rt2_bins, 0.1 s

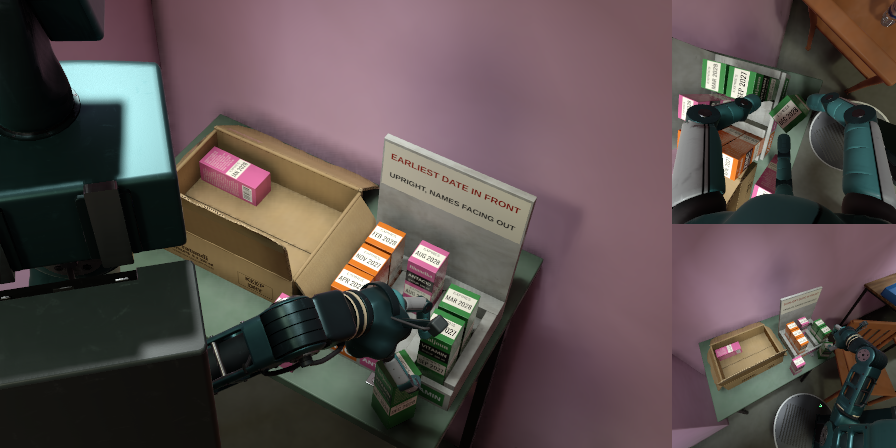R 98 -367 962, 5 -46 -89, -48 77 -43, 62, tips 0 -39 152, 34 20 153, -34 20 153. Camera -524 -100 2002, 63 -17 -76, -22 -98 3

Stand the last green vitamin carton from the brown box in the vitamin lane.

0 130 128 122 136 120 118 148 128 128 128 128 128 128 128 128 128
